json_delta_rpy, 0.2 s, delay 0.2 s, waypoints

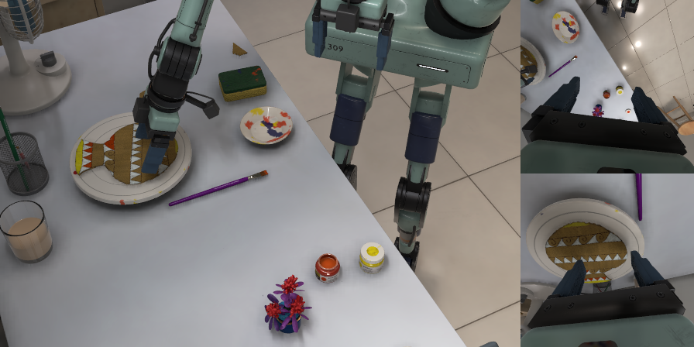R 475 -367 836, 21 -32 -92, 83 55 0, 82. L 363 -12 1075, 0 0 -100, 0 100 0, 94. Camera 1338 224 1910, -61 -26 -75, -35 94 -3

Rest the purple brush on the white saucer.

{"right": {"position": {"x": -6.9, "y": 104.3, "z": -20.0}, "rotation": {"roll": 14.0, "pitch": 8.7, "yaw": 8.1}}, "left": {"position": {"x": 0.4, "y": 0.5, "z": 0.8}, "rotation": {"roll": 0.0, "pitch": 0.1, "yaw": 0.0}}}
